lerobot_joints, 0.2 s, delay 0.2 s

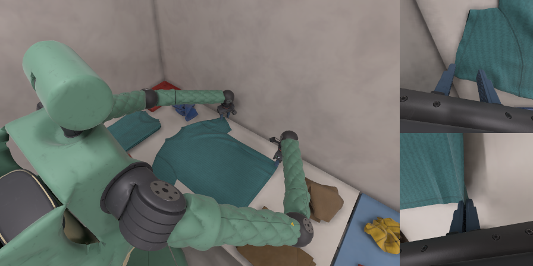R joints 48 37 -56 76 60 -91 -60, 855 -320 60, -10 0 -99, 99 0 -10, 2. L joints 60 21 -72 60 53 -79 -79, 976 156 63, 12 10 -99, -89 46 -6, 40. Torso joints 865. Base. Camera -3 -470 1124, 51 45 -73, 66 -75 0
{"right_j1.pos": 47.6, "right_j2.pos": 36.6, "right_j3.pos": -56.0, "right_j4.pos": 75.7, "right_j5.pos": 59.7, "right_j6.pos": -91.4, "right_j7.pos": -60.3, "right_grip.pos": 2, "left_j1.pos": 60.1, "left_j2.pos": 20.8, "left_j3.pos": -71.6, "left_j4.pos": 60.0, "left_j5.pos": 53.4, "left_j6.pos": -79.5, "left_j7.pos": -78.8, "left_grip.pos": 36, "t1.pos": 865.3, "forward.pos": 0.0, "left.pos": 0.0, "turn_left.pos": 0.0}

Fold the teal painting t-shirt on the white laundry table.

{"right_j1.pos": 47.6, "right_j2.pos": 36.6, "right_j3.pos": -56.0, "right_j4.pos": 75.7, "right_j5.pos": 59.7, "right_j6.pos": -91.5, "right_j7.pos": -60.2, "right_grip.pos": 0, "left_j1.pos": 60.1, "left_j2.pos": 17.5, "left_j3.pos": -75.8, "left_j4.pos": 54.5, "left_j5.pos": 51.3, "left_j6.pos": -77.6, "left_j7.pos": -82.8, "left_grip.pos": 36, "t1.pos": 865.4, "forward.pos": 0.1, "left.pos": -0.2, "turn_left.pos": 0.0}
